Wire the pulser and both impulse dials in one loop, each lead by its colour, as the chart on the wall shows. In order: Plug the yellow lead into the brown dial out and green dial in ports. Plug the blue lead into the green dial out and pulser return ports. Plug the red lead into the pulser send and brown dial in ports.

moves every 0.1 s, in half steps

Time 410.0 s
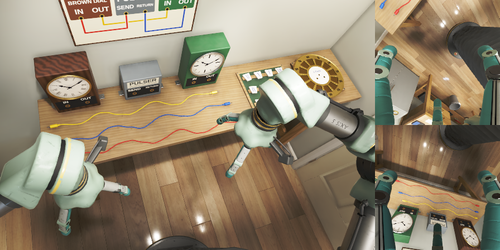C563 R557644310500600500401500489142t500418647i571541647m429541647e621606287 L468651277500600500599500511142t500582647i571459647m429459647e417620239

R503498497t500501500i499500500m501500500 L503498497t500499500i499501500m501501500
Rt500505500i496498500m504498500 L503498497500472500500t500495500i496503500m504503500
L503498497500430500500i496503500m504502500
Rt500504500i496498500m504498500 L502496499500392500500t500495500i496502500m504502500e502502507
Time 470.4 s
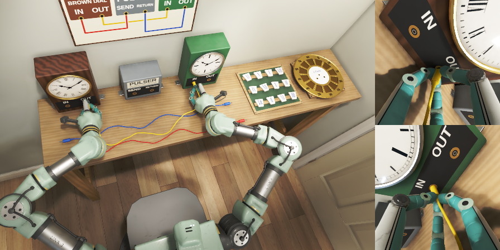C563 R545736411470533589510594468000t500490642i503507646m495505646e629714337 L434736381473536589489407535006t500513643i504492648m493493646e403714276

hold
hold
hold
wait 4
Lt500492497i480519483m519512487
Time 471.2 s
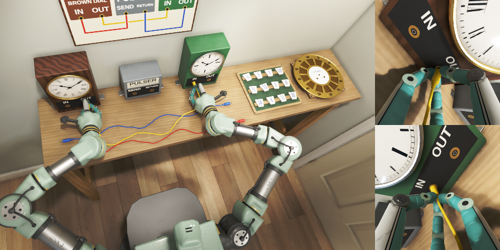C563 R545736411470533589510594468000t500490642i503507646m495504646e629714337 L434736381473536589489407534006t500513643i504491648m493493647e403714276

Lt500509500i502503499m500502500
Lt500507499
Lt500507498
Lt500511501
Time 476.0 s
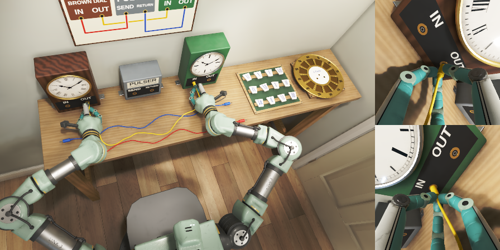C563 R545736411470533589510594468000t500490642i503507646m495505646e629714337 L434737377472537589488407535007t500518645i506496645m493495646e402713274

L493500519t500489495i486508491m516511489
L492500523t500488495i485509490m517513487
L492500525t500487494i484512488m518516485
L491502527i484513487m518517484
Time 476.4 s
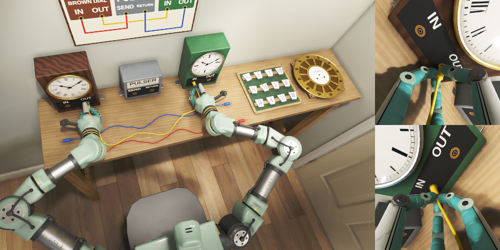C563 R545736411470533589510594468000t500490642i503507646m495504646e629714337 L434736378472537589489407535005t500515643i505495644m494493646e402714275

L489502531
L491504531t500489495i482513486m520515484
L493502529
Li484508488m517515486
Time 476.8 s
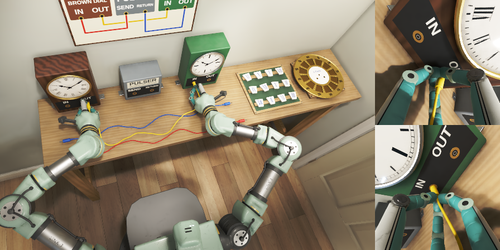C563 R545736411471533590510594468000t500490642i503507646m495504646e629714337 L431736381471537588488407535000t500511641i503502642m501492643e403715276

L506502515t500493498i484505490
Lm513516488
Lt500510506i503494504m494505502
Lt500503503i495499499m502510497
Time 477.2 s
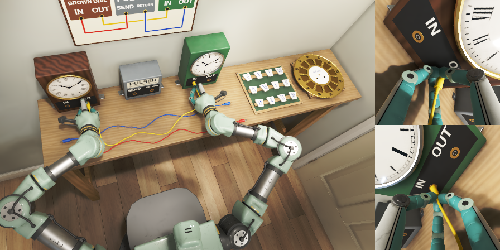C563 R545736411471533590510594468000t500490642i503507646m495504646e629714337 L432736381471537588488407535001t500511641i504500643m499490645e403715276

Lt500509505i502495503m495506501
Lt500502502i494501497m505512495
Lt500496499i486506491m513517488
L504502511t500498500i493503496m508508495
L504504503t500503502i505497502m495499501
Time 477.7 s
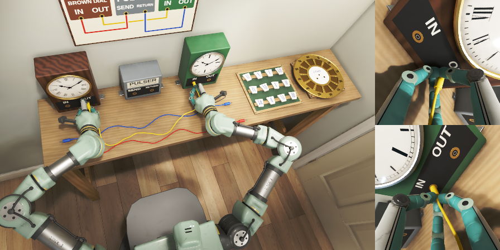C563 R545736411471533590510594468000t500490642i503507646m495504646e629714337 L432736381471537588488407535000t500511641i504500643m498491645e403715276

L504502499t500515504i514490503m484494501
Lt500519505i516489503m482496501
Lt500522506i513491502m485498501
L502498502t500522506i507495501
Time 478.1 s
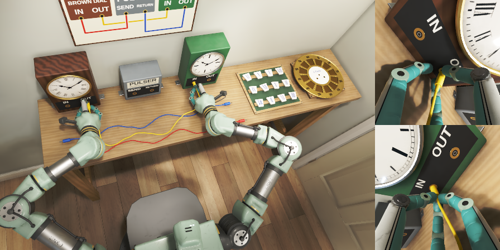C563 R545736411470533589510594468000t500490642i503507646m495504646e629714337 L432737380472537588488407535025t500518642i518490646m482487646e402715276

L502496502t500523506
L502496500t500524506
L502494498t500524506i501499500
L505494495t500523506m499501500e501486494
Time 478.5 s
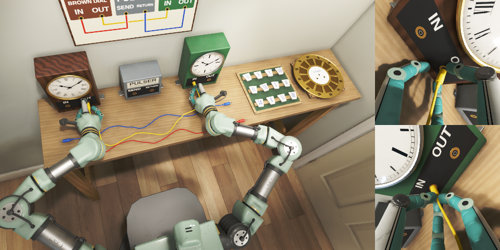C563 R545736411470533589510594468000t500490642i503507646m495504646e629714337 L433737379472537588488407535035t500527644i521488646m479487647e402715275

L506494491t500521505e501488494
L506494489502500500500t500519504
L506494487t500515503
L509494485t500509502
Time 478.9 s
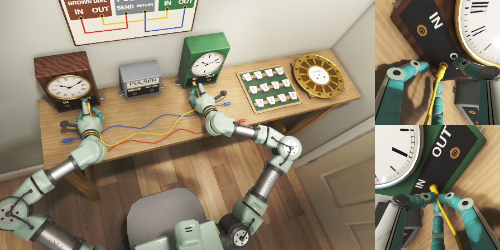C563 R545736411470533589510594468000t500490642i503507646m495504646e629714337 L434736376472536589489407534046t500543649i522488646m478488647e402713274

L509494485t500502501
L509496485500500502500t500491499
Lt500483498
L503498494t500482497
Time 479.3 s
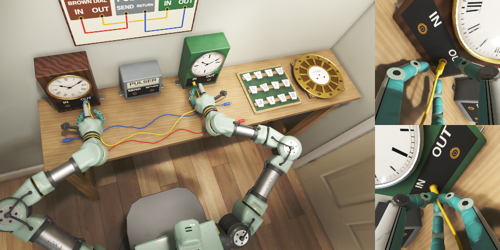C563 R545736411470533589510594468000t500490642i503507646m495505646e629714337 L435736374472536589489407534043t500538649i522488646m478488647e402712273

L500500498500500500500t500487498
hold
hold
hold
Lt500496500i497502500m504502500
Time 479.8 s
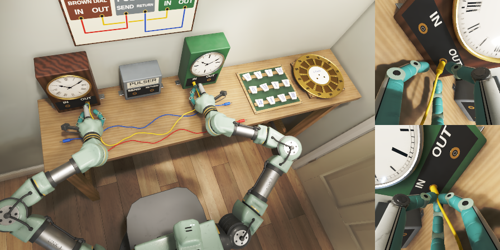C563 R545736411470533589510594468000t500490642i503507646m495505646e629714337 L436736374472536589489407534034t500525647i522488646m478488647e402712273

Lt500495500i496502500m505503500
L500498500t500495500i496502500m505503500
Lt500495500i496502500m505503500
Lt500495500i496502500m505503500
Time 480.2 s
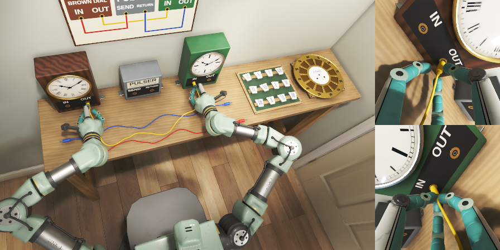C563 R545736411470533589510594468000t500490642i503507646m495505646e629714337 L436736374472536589489407534024t500520647i518490646m483490647e402712273

Lt500495500i496502500m505503500
Lt500495500i496502500m506503500
Lt500495500i496503500m506503499
Lt500495500i496503500m506503499
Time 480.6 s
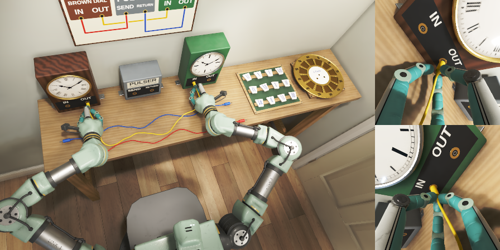C563 R545736411470533589510594468000t500490642i503507646m495505646e629714337 L436735374472536589489407534011t500513647i513492647m490494647e402712273

Lt500495500i496503500m503502500
Lt500500499i495502500m500501500
Lt500501499i495502500
Lt500498499i499500499m503502498
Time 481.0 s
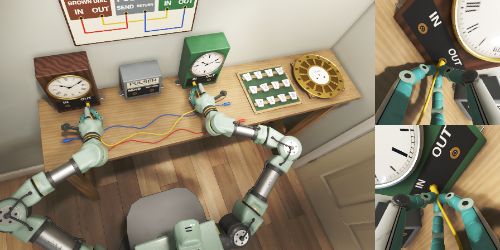C563 R545736411470533589510594468000t500490642i503507646m495505646e629714337 L436735374472536589489407534006t500512647i509495647m490494648e402712273

Lt500492498i493504496m510505495
Lt500488496i489506493m515508492
Lt500490495i488506493m514508492
Lt500491495i487507492m515509491
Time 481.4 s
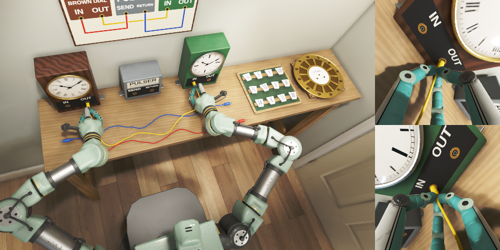C563 R545736411470533589510594468000t500490642i503507646m495505646e629714337 L436735374472535589489406534001t500507646i509495647m492495647e402712273

hold
hold
L498500502t500491495i486507491m515509490
Lm516509490
Lt500490495
Lt500489494i484508490m517510488
Lm518510488
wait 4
L499500506t500485491i479511485m522513484
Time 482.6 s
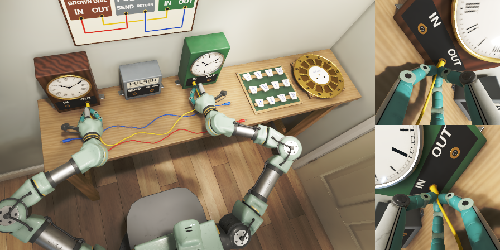C563 R545736411470533589510594468000t500490642i503507646m495505646e629714337 L436735374472535589490406534001t500507646i509496646m492495647e402712273

L497500508t500484490i478512484m523514482
L496500512m524514482
L495502515
L493502517
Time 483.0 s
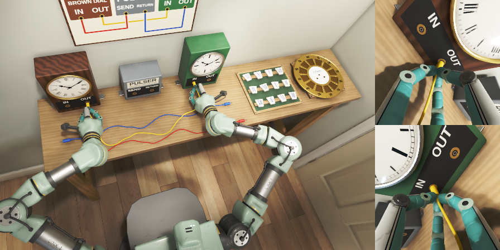C563 R545736411470533589510594468000t500490642i503507646m495504646e629714337 L436735374472535589489406534000t500506645i508496646m492496647e402712273

L493504519
L492502521e505498507
L492502523e505498507
L490502525
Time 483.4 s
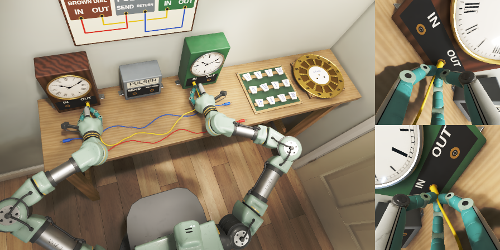C563 R545736411470533589510594468000t500490642i503507646m495504646e629714337 L435735375472536589489407534000t500504644i509496646m492496647e402712274

L489502527
hold
hold
hold
R498504512t500509497i483485486m519487486 L494502513t500489494i479511485m522512484
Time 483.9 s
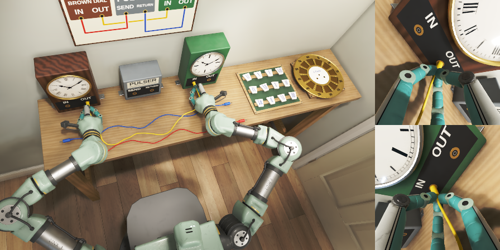C563 R545736411470533589510594468000t500490642i503507646m495504646e629714337 L435734376472536589489407534000t500503643i509496646m492496647e403712274

R499502506t500508497i484486487m518488487 L495502507t500490495i480510487m521512486
R500500502t500507497i485486487m517489487 L498500502t500491495i481509487m520511486
R500498498t500507497i486486488m517489488e501488496 L500500498i482509488m520511487
R501496496m516489488 L500500498t500492495m519510487
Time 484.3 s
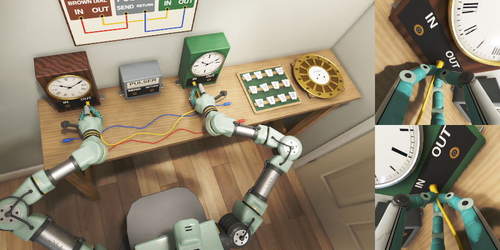C563 R545736411470534589511594468000t500489643i503507646m495504646e629713336 L435734376472536589489407534000t500503644i509497646m492496647e402711274

R501496496t500507498i486487489 L501498496i482508489
Rm516490489
Rt500507497 Li483508489m519509488
hold
R500498498 Lm518509488
hold
